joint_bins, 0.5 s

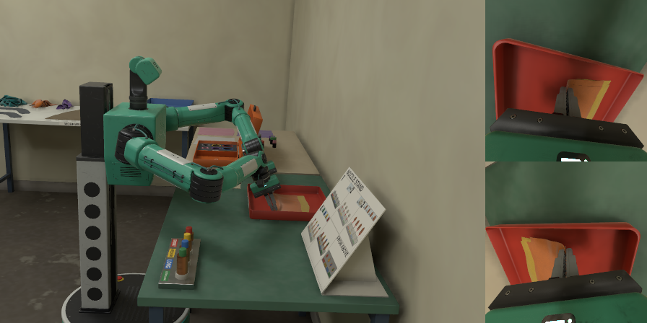R joints 80 45 -85 111 -120 81 -28, 624 -189 33, 41 0 -91, -91 -9 -41, 3. L joints 99 21 -108 101 -110 70 2, 628 26 35, 41 0 -91, 91 10 41, 2. Torso joints 515. Base. Camera 433 -2031 713, 3 97 -26, 100 -2 5

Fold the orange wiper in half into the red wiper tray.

126 129 127 131 125 128 130 12 127 128 127 132 123 128 133 0 128 128 128 128
